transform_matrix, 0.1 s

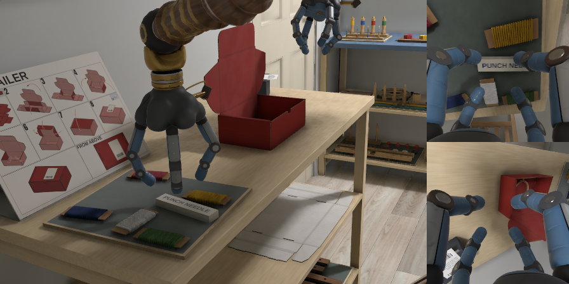R 490 -312 210, -4 57 -82, 66 63 41, 66, tips 0 -43 179, 43 -1 179, 0 43 179, -43 0 179. L 485 472 80, -1 0 -100, -80 -60 1, 77, tips 0 48 179, 50 0 179, 0 -49 179, -49 0 179. Base. Camera -83 1254 485, 49 -81 -33, -86 -51 -5
right matrix: -0.748 0.662 -0.040 0.490 0.527 0.629 0.572 -0.312 0.404 0.407 -0.819 0.210; gripper: 0.066; thumb: 0.000 -0.043 0.179; index: 0.043 -0.001 0.179; middle: 0.000 0.043 0.179; ring: -0.043 0.000 0.179
left matrix: 0.599 -0.801 -0.007 0.485 -0.801 -0.599 -0.004 0.472 -0.001 0.008 -1.000 0.080; gripper: 0.077; thumb: 0.000 0.048 0.179; index: 0.050 0.000 0.179; middle: 0.000 -0.049 0.179; ring: -0.049 0.000 0.179
base: 0.000 0.000 0.000

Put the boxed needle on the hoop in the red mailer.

right matrix: -0.748 0.662 -0.040 0.490 0.526 0.629 0.572 -0.312 0.404 0.407 -0.819 0.211; thumb: 0.000 -0.042 0.179
left matrix: 0.606 -0.796 0.004 0.487 -0.796 -0.606 -0.004 0.478 0.005 -0.001 -1.000 0.052; gripper: 0.067; thumb: 0.000 0.045 0.178; index: 0.045 0.000 0.178; middle: 0.000 -0.045 0.178; ring: -0.044 0.000 0.178
